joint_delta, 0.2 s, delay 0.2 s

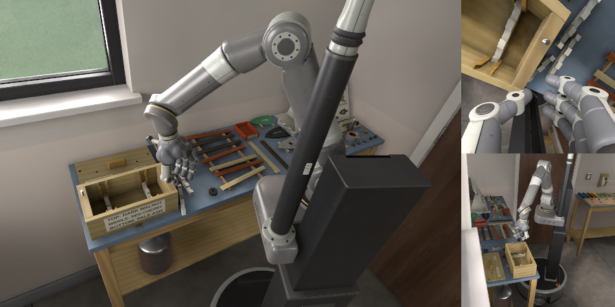R joints -67 24 3 111 -25 62 97, 244 421 137, 4 -17 -99, 77 -62 13, 18, tips 0 -22 175, 30 20 178, 0 20 178, -30 20 178. Torso joints 820. Base. Camera -500 416 866, 75 -17 -63, -13 -99 11

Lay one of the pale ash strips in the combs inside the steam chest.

R576443528621524402319500t500501500i500500500m500500500r500500500 B500500500
